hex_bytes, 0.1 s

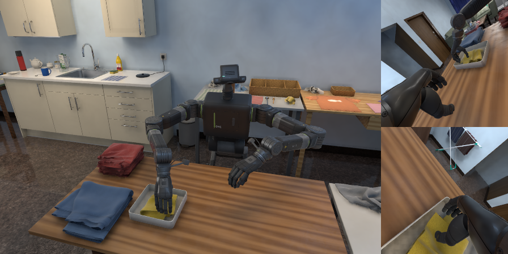R -112 786 871, 0 100 10, 7 10 -99, 51, tips 15 14 124, 21 80 125, 4 80 125, -13 80 122, -27 83 109. L 191 691 899, -30 94 -16, 83 34 44, 51, tips 15 -14 125, 21 -79 126, 4 -80 126, -13 -80 122, -28 -82 110. Base. Camera 843, -1 42 91, 100 2 0

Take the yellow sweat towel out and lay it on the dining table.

80580382280080080075F8008008008008008008008008008008008008008008008008008008008008007A0800800800800800800800800800800800800800800800800800800
